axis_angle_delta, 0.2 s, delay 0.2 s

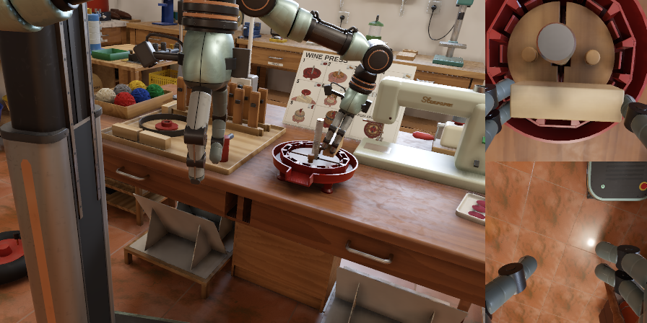R 245 -272 278, 0 -9 -100, -5 99 -9, 54, tips 0 -36 145, 12 35 146, -12 35 146. L 482 308 119, -23 8 -97, 33 95 0, 94, tips 0 56 146, 12 -55 147, -12 -55 147. Base. Camera 334 -692 470, -9 91 -41, 99 13 8

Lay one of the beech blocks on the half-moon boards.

right position: 0.1 0.0 0.0; rotation: -0.85 -0.52 0.01 0.1; gripper: 5.5; thumb: 0.0 0.0 0.0; index: 0.0 0.0 0.0; middle: 0.0 0.0 0.0
left position: -1.4 -0.8 -0.7; rotation: -0.99 0.07 0.12 0.2; gripper: 7.9; thumb: 0.0 -2.5 -0.1; index: 0.0 2.1 0.0; middle: 0.0 2.0 0.0
base: 0.0 0.0 0.0
